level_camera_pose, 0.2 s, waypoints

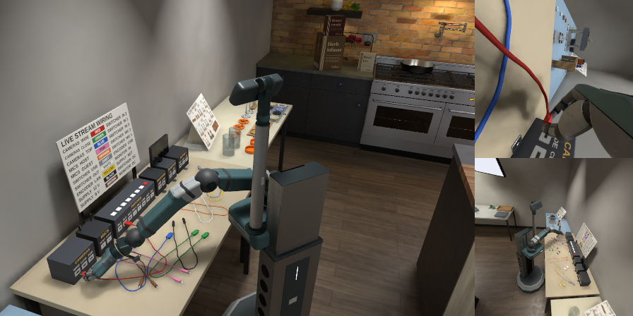R -550 1141 1112, -77 59 23, -28 1 -96, 5, tips 16 33 124, 16 63 125, 7 45 62. Base. Camera 2043, 2 48 88, 100 -3 0
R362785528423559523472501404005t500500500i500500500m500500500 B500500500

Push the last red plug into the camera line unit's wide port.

R361786528424561522469496405000t503526490i504476490 B499500500
